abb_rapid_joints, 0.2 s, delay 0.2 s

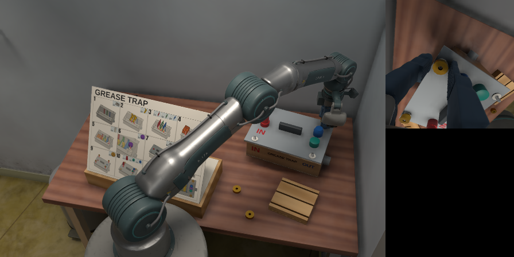R joints 65 63 46 0 71 -135, 345 -681 139, 0 1 -100, -94 35 0, 35. Torso joints 248. Base. Camera -573 -78 1197, 69 -10 -72, -20 -98 -6
MoveAbsJ [65.3,62.8,46.3,0.3,70.9,-134.8], vmax, fine, tool0;
g_MoveTo 35.3;
Set_torso [248.5];
Set_base [0.0,0.0,0.0];

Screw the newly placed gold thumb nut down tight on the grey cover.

MoveAbsJ [64.9,63.0,45.8,-0.1,71.0,-130.4], vmax, fine, tool0;
g_MoveTo 23.3;
